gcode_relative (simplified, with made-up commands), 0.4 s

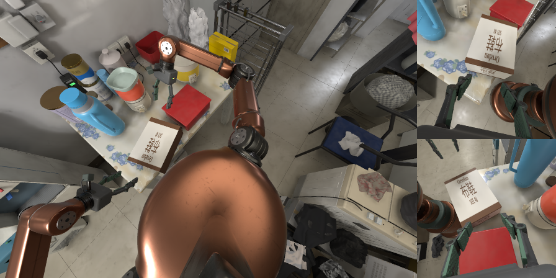R 561 -254 243, 1 52 -85, 100 6 5, 80. L 425 146 192, 18 -51 -84, -95 -32 0, 80. Camera 75 -44 874, 22 -29 -93, -79 -62 0

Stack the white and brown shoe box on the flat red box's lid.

T1 G91 G1 X12.5 Y20.3 Z-34.5 A-1.4 B2.0 C11.6 S80.0
T2 G91 G1 X-2.7 Y-2.0 Z-14.2 A1.3 B0.5 C0.1 S80.0
